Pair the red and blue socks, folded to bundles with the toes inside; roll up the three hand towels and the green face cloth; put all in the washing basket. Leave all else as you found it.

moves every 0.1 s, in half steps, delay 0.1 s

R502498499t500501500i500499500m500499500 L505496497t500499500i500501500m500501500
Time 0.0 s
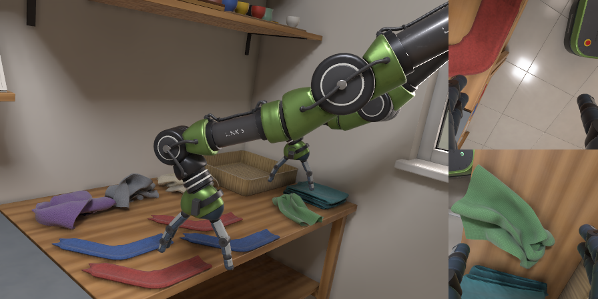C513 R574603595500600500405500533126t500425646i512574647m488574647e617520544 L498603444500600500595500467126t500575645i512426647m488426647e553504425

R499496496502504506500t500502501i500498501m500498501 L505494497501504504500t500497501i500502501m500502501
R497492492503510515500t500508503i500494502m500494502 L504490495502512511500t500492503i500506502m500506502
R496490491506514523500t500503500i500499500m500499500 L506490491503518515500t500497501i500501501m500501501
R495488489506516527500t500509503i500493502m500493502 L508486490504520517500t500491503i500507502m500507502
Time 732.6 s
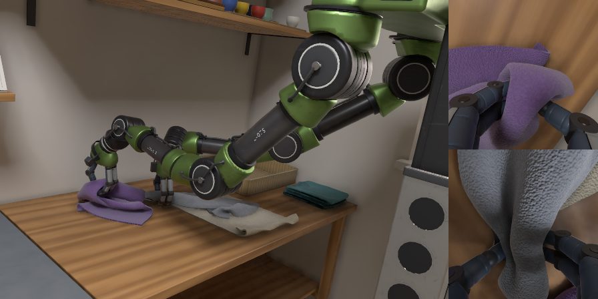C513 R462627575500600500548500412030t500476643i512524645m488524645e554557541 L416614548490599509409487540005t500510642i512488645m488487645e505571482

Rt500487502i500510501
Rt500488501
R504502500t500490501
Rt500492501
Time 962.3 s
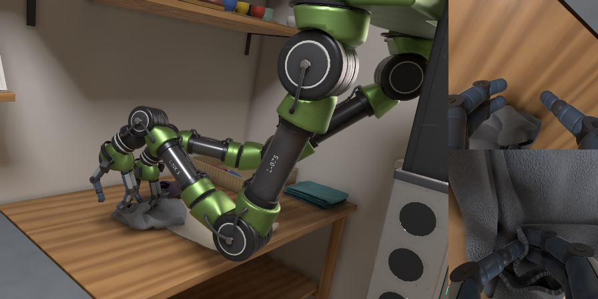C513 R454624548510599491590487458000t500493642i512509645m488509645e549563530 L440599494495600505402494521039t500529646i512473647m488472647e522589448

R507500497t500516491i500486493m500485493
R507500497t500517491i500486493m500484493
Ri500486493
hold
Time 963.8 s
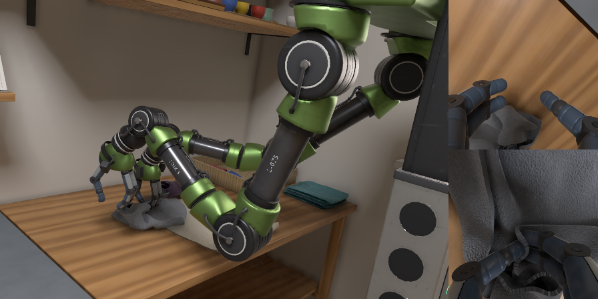C513 R455623548510599491590487458000t500495642i512507644m488507644e550563530 L440599495495600505402494521039t500529646i512473647m488472647e522589448

R524448504506504506500 L508498529
R533448507507506507500 L508496536499504502500t500501500i500498500m500498500
R543452514507510507500i500485493 L508496546500508500500
R555456519509512508500 L509498553498510499500t500503500i500497500m500497500
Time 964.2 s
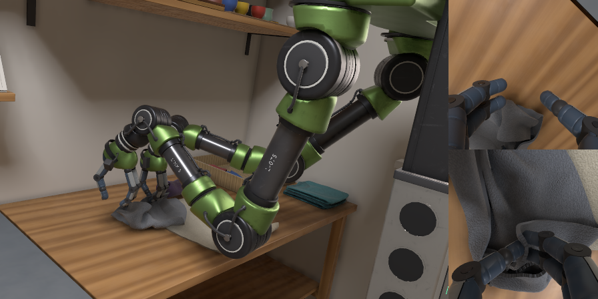C513 R459614549506600494589492455000t500495642i512507644m488506645e555568529 L441599500494600505403494523040t500529646i512472647m488472647e522589450

R562458521509514508500 L510498561498510499500t500502500
R569462523509514508500 L509498563498508499500t500503500i500497500m500498500
R569464523509516508500 L511498564498510499500i500498500
R568470520509516508500 L511500564498510499500t500502500i500498500m500498500
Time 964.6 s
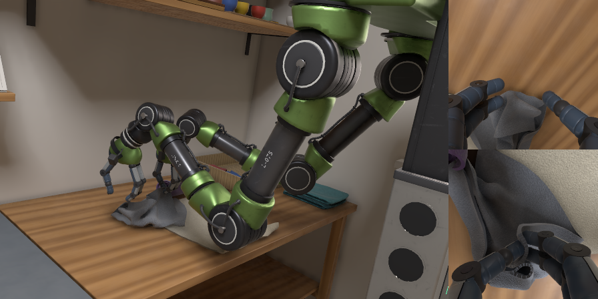C513 R469607553500600499585500448000t500495642i512506644m488506645e564576528 L442599510496600504404495528046t500532646i512469647m488469647e519587455

R567476517507514507500 L511502564498512499500
R567484515506512506500 L512506563497512498500t500502500i500498500m500498500
R567490515506512506500 L510506561498514496500
R567494515504512505500 L510508561498514496500t500502500i500498500m500498500
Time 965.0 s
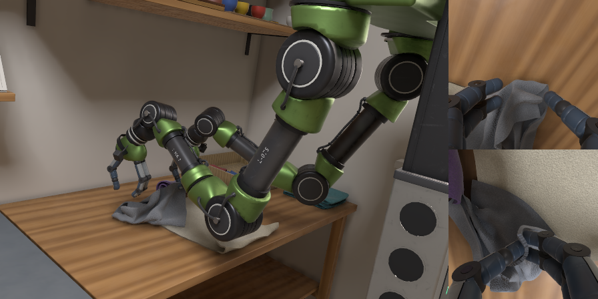C513 R479604555495600503581506441000t500495642i512506644m488506645e574582526 L443600520497600502406496534049t500533646i512468647m488468647e517585460

R567494515504512505500 L512508563498514496500
R553494510504508505500 L511506550497510498500
R533496505 L508502529498506499500
hold
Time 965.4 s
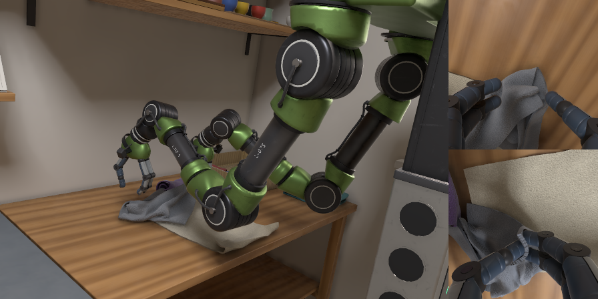C513 R489603558492600506577510436000t500495642i512506644m488506645e583586525 L445601531499600500409499541052t500535646i512466646m488466647e515583466

R506498499501502498500 L502498501
R503500499
hold
hold
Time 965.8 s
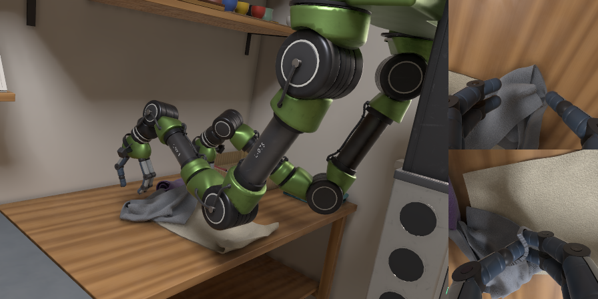C513 R491603558492599507576511436000t500495642i512506644m488506645e585587525 L445602532499600500409500542052t500535646i512466646m488466647e515582467

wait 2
R501498498
L501502506t500499500i500501500m500501500
L501512520499498497500
L502520534498496496500t500498500
L501526543496494495500t500495499i500504499m500504499
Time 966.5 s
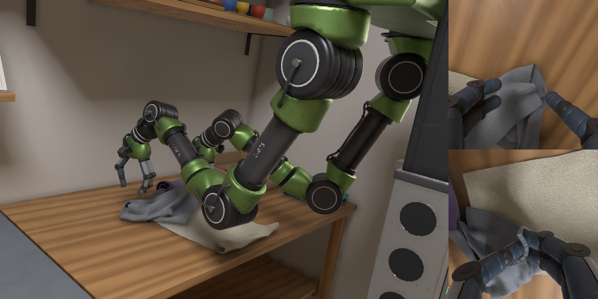C513 R491603558493599507576510435000t500495642i512506644m488506645e584586525 L445602533500600500409500542051t500535646i512466646m488467647e514582467

L500526545496494495500t500499500i500501500m500501500
L500526545496494495500t500494499i500505500m500505500
L501522539t500499500i500500501m500501500
L503514525498496499500t500500501i500501500
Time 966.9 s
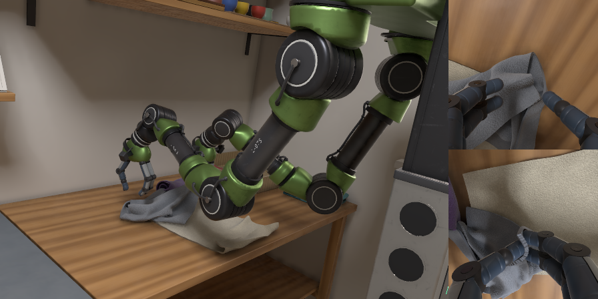C513 R491603558493599507576510435000t500495642i512506644m488506645e584586525 L445607541503600497408504539045t500531645i512469646m488469646e512579473

Lt500502500m500499500
Lt500501500
L501500498500500500500
hold
hold
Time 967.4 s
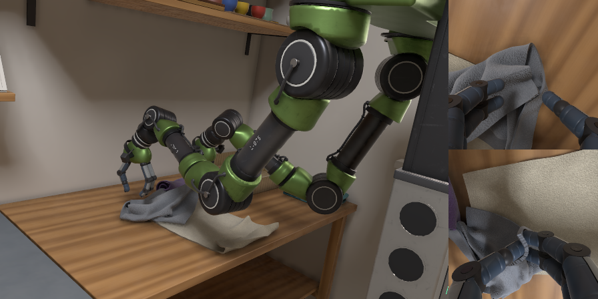C513 R491603558493599507576510436000t500495642i512506644m488506645e585586525 L445609544504600497407505537044t500531645i512470646m488470646e511577475

R508496495 L504498498500504500500
R514492493501500503500 L507498497500508500500
R521488490 L510500495500510500500
R523486486502498504500 L510500495500512500500
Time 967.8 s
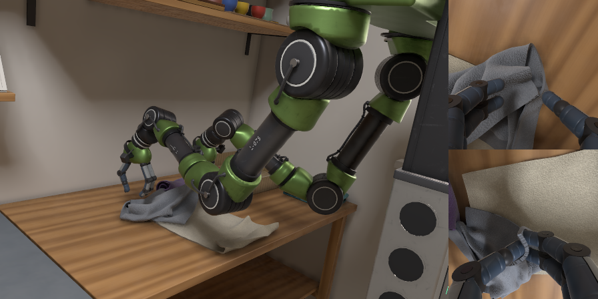C513 R492602558492599507576511436000t500495642i512506644m488506645e585587525 L445609544504600496408505539044t500531645i512470646m488470646e511577475

R523486486 L510500495502512501500
R523486486 L510500495502512501500
R522486488502500501500 L510502495500512500500
R522486488502500501500 L510502495500512500500
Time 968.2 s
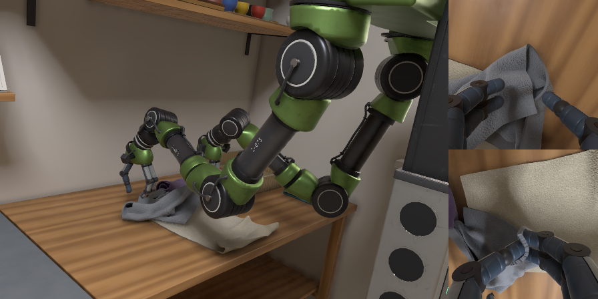C513 R496600556490599508576513436000t500495642i512506644m488506645e589588523 L447610543504600497411505546044t500531645i512470646m488470646e513579473

R517488492
R510494495502500501500
hold
Rt500517490
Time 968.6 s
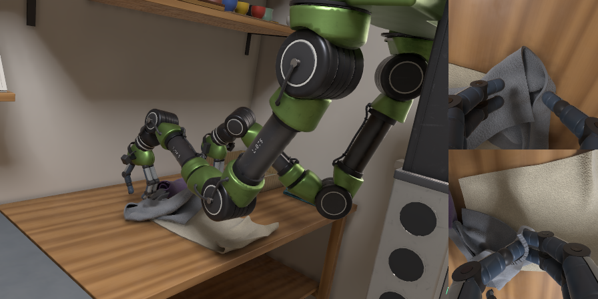C513 R498598554490599509576513436000t500495642i512506644m488506645e591589523 L448610543504600496414505550044t500531645i512470646m488470646e513579472

hold
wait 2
R511498486 L506496494
R519498474 L508494488500498500500
R524496463 L510492485500496500500
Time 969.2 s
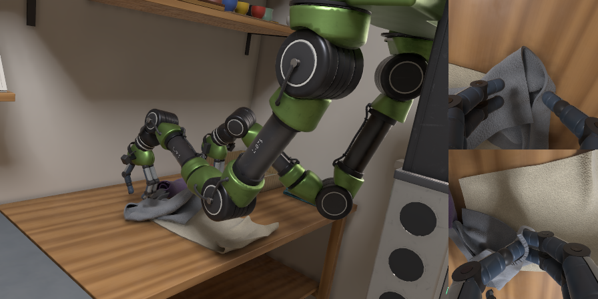C513 R498598554490599509576514436000t500495642i512506644m488506645e591589522 L448610543504600496414505550044t500531645i512470646m488470646e513580472

R525496461 L510490485
R528496461 L510492485500496500500
R527498462 L509494487500496500500
R525498461 L509492487500494500500
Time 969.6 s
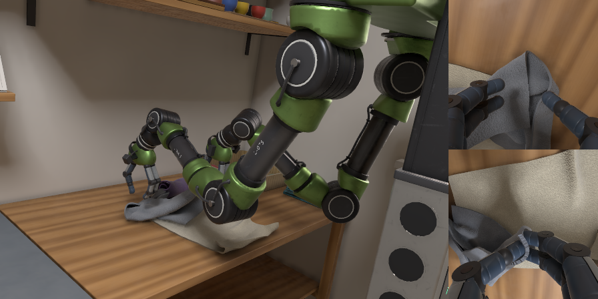C513 R503598547489599509576514436000t500495642i512506644m488506645e595590520 L450609540504600497413505548044t500531645i512470646m488470646e515581470

R524498463 L509492487
R519498474 L507494490
hold
hold
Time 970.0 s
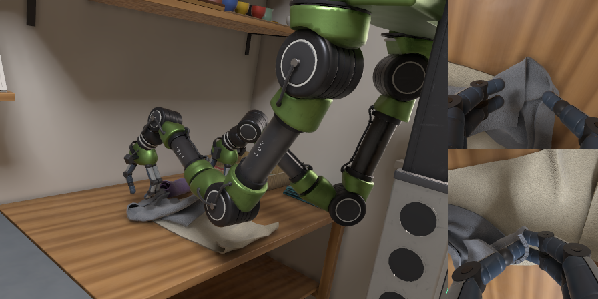C513 R506598542489599509576514437000t500495642i512506644m488506645e599591519 L451608538504600497411505546044t500531645i512470646m488470646e515581469

hold
hold
hold
hold
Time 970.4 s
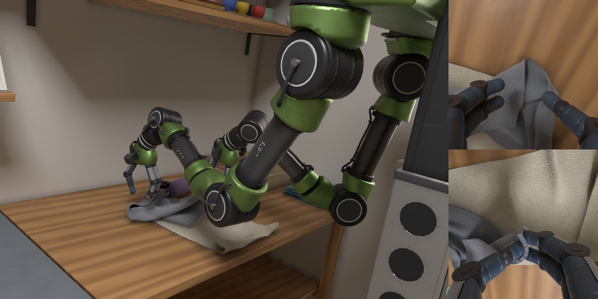C513 R507598541490599509576514436000t500495642i512506644m488506645e599591519 L451608538504600497411505546044t500531645i512470646m488470646e515581469

R501496498 L504498500
R502488501502502504500 L511498505500502500500
R501478506504504505500 L520500513500506500500t500499500
R502470508506504506500 L527502517500508500500m500501500
R502466508506502506500 L530502520500510500500m500500501
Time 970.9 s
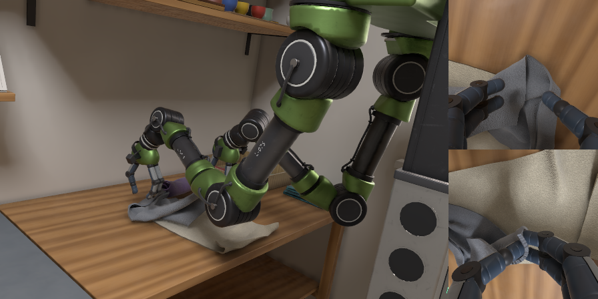C513 R507596542488599511575516436000t500495642i512506644m488506645e599591519 L453608539504600496412505548044t500531645i512470646m488470646e516582469

R502466508506502506500 L530502520500510500500i500501500m500501500
R502466508506504506500 L530502520501510498500i500500501
R502466508505504508500 L530502520501510498500i500501500
R502468508505504508500 L529502518501508498500
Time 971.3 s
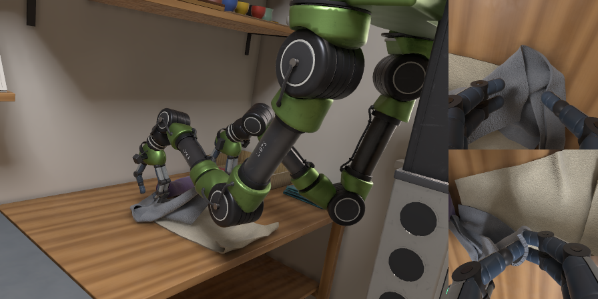C513 R507590544485598514573521435000t500495642i512506644m488506645e598591519 L457609543504600496415505553043t500530645i512470647m488471646e518582470

R501478506504502505500 L520502513500506500500
hold
hold
L503498499
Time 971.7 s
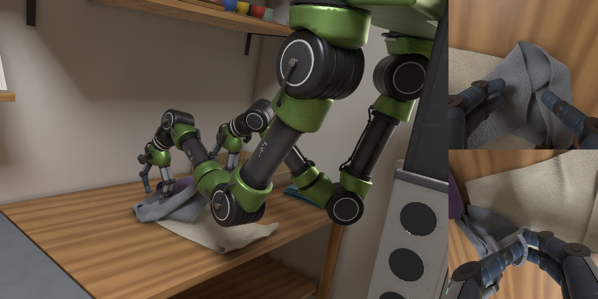C513 R507587545482597516572524435000t500495642i512506644m488506645e597590519 L460609545504600496417506556043t500530645i512471646m488471646e519582471

hold
R503498499
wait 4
L504500500
R508500503500500504500 L510504514498504496500t500498500i500502500m500502500
R514502504498500506500 L519510526495508492500t500494499i500504499m500504499
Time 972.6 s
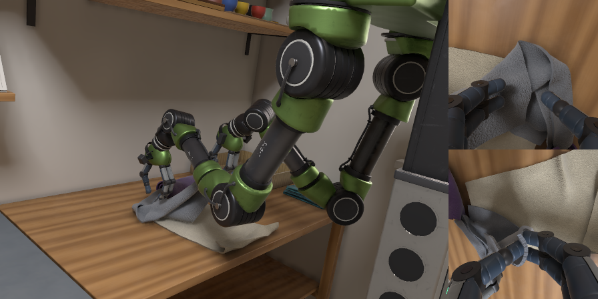C513 R507587545482597516572524435000t500495642i512506644m488506645e597590519 L461609545504600496417506556043t500530645i512471646m488471646e519582471

R519502507497500508500 L526512538494510491500t500498500i500501500m500501500
R520504510497500508500 L528514542494512491500t500495499i500504499m500504499
R520504510497500508500 L526516541492512490500t500501501i500500501m500500501
R518508509497500508500 L524518537494512491500
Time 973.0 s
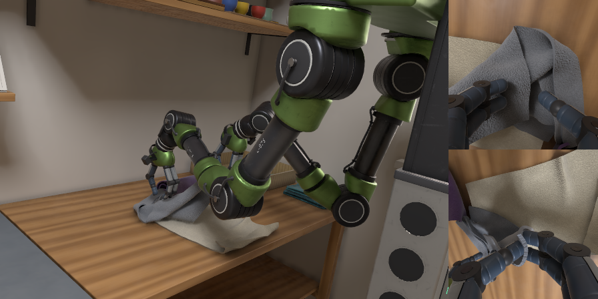C513 R509587546478596515570526434000t500495642i512506644m488506645e601591519 L465612552509599492421512560035t500526645i512474646m488474646e518580475

R512510508 L519520526495508492500
R506514506 L514524516
R501520503 L507528507t500501500
R499522502 L503530502
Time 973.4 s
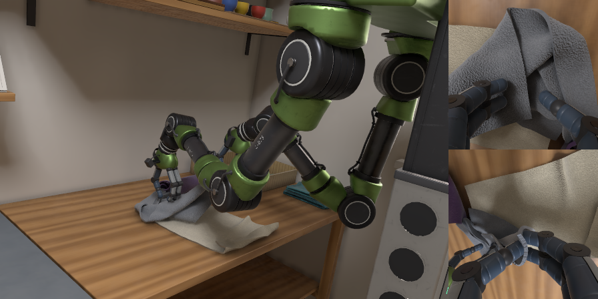C513 R511589548475596514570528434000t500495642i512506644m488506645e606592519 L468615556513598488425517563037t500528646i512473647m488473647e517577479

R499522502 L503532499
R498520503 L503530499
R499516502 L503522499
hold
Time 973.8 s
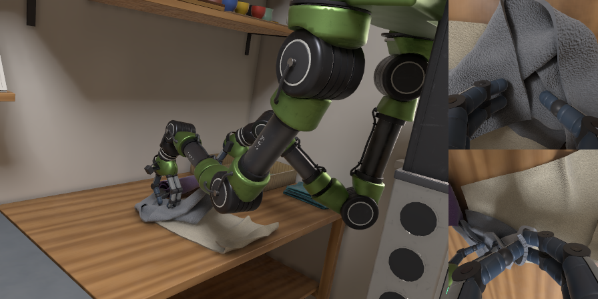C513 R510593548475596514570528434000t500495642i512506644m488506645e608592518 L468621557513598488425517563038t500528646i512473647m488473647e518578479

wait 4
R501498498
R499498497 L499498497
hold
hold
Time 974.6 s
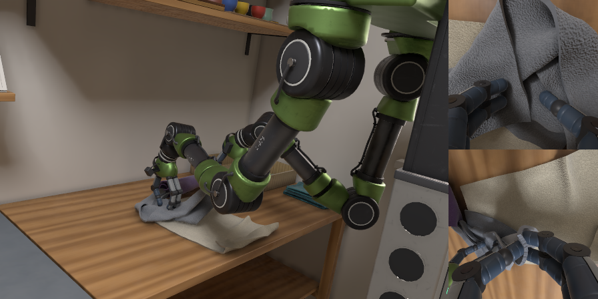C513 R510594548475596514570528434000t500495642i512506644m488506645e608592518 L468622557513598489425517564038t500528646i512473647m488473647e518578478

hold
L504500498t500499500i500501500m500501500
Lt500494499i500505499m500505499
L507500497t500487496i500510497m500510497
Lt500479492i500516495m500517495
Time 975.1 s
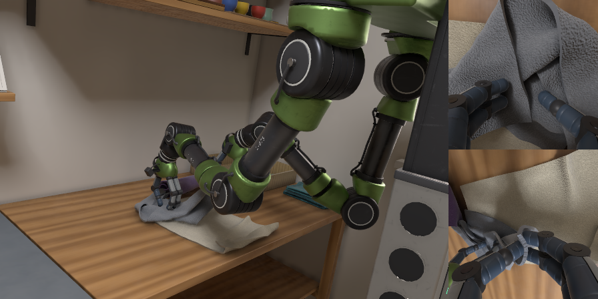C513 R510594548475596514570528434000t500495642i512506644m488506645e608592518 L468622556513598489425517564035t500527646i512474647m488474647e518578478

L507500497t500477490i500519494m500519494
Lt500483493i500516495m500515495
L507500497t500492498i500510498m500509498
L507500497t500495500i500506499m500506499
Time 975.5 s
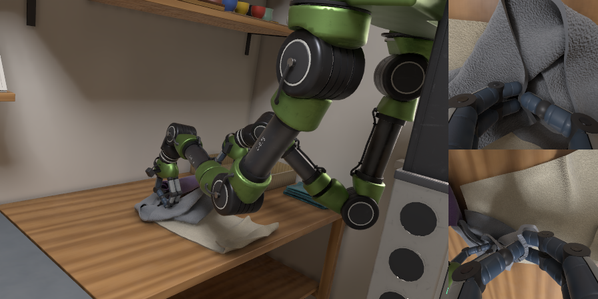C513 R510594548475596514570528434000t500495642i512506644m488506645e608592518 L469622556513599489425517564000t500506638i512490642m488490642e518578478

L507500497i500506499m500506499
L507500497t500495499m500506499
hold
L505500496t500493498i500508498m500508498
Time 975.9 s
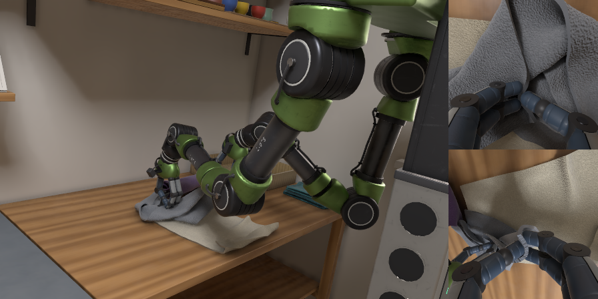C513 R510594548475596514570528434000t500495642i512506644m488506645e608592518 L470622556513599489425517564000t500506640i512491644m488491644e519579477

L505500496t500492497i500509497m500509497
Lt500489495i500511496m500511496
L505498496t500487494i500513495m500513495
Lt500486493i500513494m500513494
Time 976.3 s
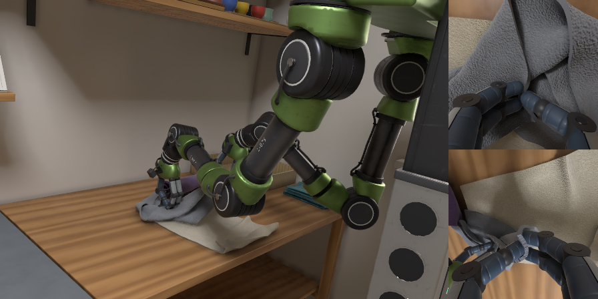C513 R510594548475596514570528434000t500495642i512506644m488506645e608592518 L470623556513599489425517564000t500506641i512492644m488492644e519579477

L505498496t500485492i500514493m500514493
Lt500484492i500514493m500514493
L504500498
Li500515493
